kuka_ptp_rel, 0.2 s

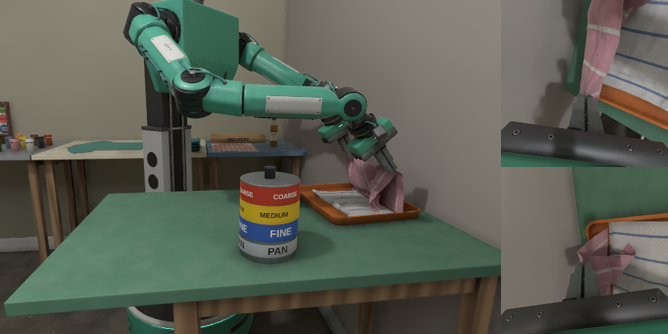R joints 56 19 -58 60 -114 51 -111, 810 -86 129, 43 48 -77, -52 -57 -64, 2. L joints 60 10 -78 79 30 -101 20, 666 52 131, 36 38 -85, -57 -63 -52, 2. Torso joints 759. Base. Camera 954 -960 297, -54 82 -21, 83 55 1

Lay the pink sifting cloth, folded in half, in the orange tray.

R: PTP_REL {A1 -1.31, A2 1.97, A3 -1.27, A4 1.82, A5 -1.05, A6 1.06, A7 1.27}
R: GRIP(0.0)
L: PTP_REL {A1 -2.07, A2 -1.86, A3 -0.80, A4 -1.00, A5 -0.95, A6 0.45, A7 1.58}
L: GRIP(2.9)
